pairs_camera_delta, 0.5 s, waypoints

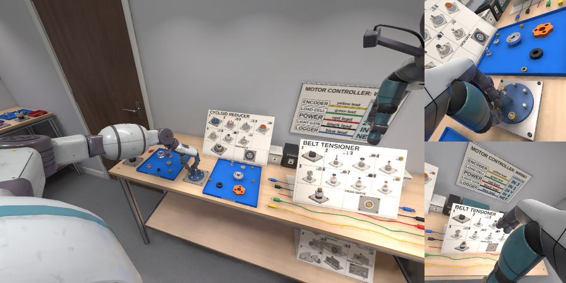R 401 -37 407, 0 85 53, 66 -40 64, 119, tips 21 -13 152, 30 130 154, 6 130 155. L -120 147 936, 3 84 54, -92 23 -31, 2, tips 22 -47 152, 34 -70 154, 9 -69 154. Camera 666, 0 -85 -53

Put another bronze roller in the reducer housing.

R: position x=+0 y=+0 z=+0 | L: position x=+0 y=+8 z=+5 grip=-2 thumb thumb_x=+1 thumb_y=-8 thumb_z=-2 index index_x=-1 index_y=+6 index_z=-2 middle middle_x=+0 middle_y=+3 middle_z=-1
